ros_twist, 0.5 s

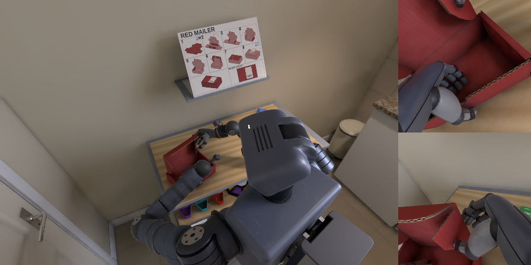R 566 -81 139, 4 79 -62, 100 -5 0, 37, tips 15 17 124, 21 69 125, 5 68 125, -12 68 122, -28 67 110. L 448 8 31, -8 -2 -100, -99 -10 8, 47, tips 15 -17 125, 21 -81 124, 4 -76 125, -13 -73 122, -27 -75 109. Base. Camera -89 298 940, 62 -39 -69, -59 -81 -7

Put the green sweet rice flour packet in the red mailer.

right_twist: {linear: {x: 0.007, y: -0.051, z: 0.000}, angular: {x: 0.00, y: -0.01, z: -0.10}}
right_gripper: {position: 0.053}
right_thumb: {thumb_x: 0.000, thumb_y: 0.002, thumb_z: 0.001}
right_index: {index_x: 0.000, index_y: -0.007, index_z: 0.003}
right_middle: {middle_x: -0.001, middle_y: 0.006, middle_z: 0.002}
right_ring: {ring_x: 0.000, ring_y: 0.003, ring_z: 0.001}
right_little: {little_x: 0.002, little_y: 0.010, little_z: -0.001}
left_twist: {linear: {x: 0.000, y: 0.000, z: 0.000}, angular: {x: 0.00, y: 0.00, z: 0.00}}
left_gripper: {position: 0.045}
left_thumb: {thumb_x: 0.000, thumb_y: 0.000, thumb_z: 0.000}
left_index: {index_x: 0.000, index_y: 0.000, index_z: 0.000}
left_middle: {middle_x: 0.000, middle_y: 0.000, middle_z: 0.000}
left_ring: {ring_x: 0.000, ring_y: 0.000, ring_z: 0.000}
left_little: {little_x: 0.000, little_y: 0.000, little_z: 0.000}
cmd_vel: {linear: {x: 0.000, y: 0.000}, angular: {z: 0.000}}
